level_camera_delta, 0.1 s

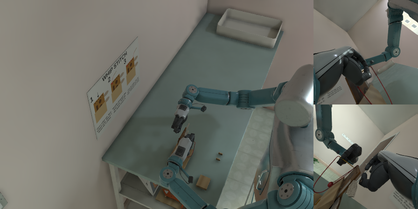R 80 1160 923, -31 68 -67, -28 -74 -62, 4, tips 17 33 106, 18 61 108, 7 43 74. L 152 1171 894, 42 49 76, -19 87 -46, 0, tips 18 -39 106, 20 -51 108, 7 -44 65. Base. Camera 1339, 0 72 69, 100 0 0

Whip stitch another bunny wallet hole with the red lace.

R501501498502496499499t500500500i500500500m500500500 L495499502500500500501t501494497i501505497m500500497 B500500500
